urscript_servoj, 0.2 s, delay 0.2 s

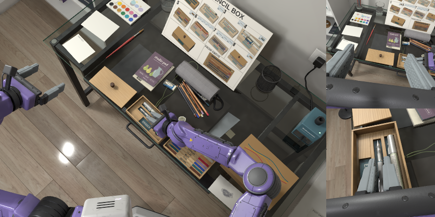R joints 101 17 57 94 63 14 35, 548 102 780, 35 68 -64, 89 -46 0, 14. L joints 143 101 85 124 71 91 -20, 439 387 1150, 82 -23 -52, -31 -95 -7, 94. Torso joints 626. Base. Camera 98 -81 2058, 36 11 -93, 31 -95 1
servoj([1.7568, 0.2910, 0.9898, 1.6321, 1.1016, 0.2382, 0.6055]) # right
rq_move(216) # right
servoj([2.4920, 1.7674, 1.4907, 2.1589, 1.2433, 1.5942, -0.3484]) # left
rq_move(0) # left
set_torso([0.626])
set_base([0.000, 0.000, 0.0000])

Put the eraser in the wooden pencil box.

servoj([1.8395, 0.3481, 0.9783, 1.7252, 1.1425, 0.2503, 0.5936]) # right
rq_move(203) # right
servoj([2.4797, 1.6979, 1.4655, 2.1517, 1.2343, 1.5622, -0.2763]) # left
rq_move(8) # left
set_base([0.000, 0.000, -0.0002])
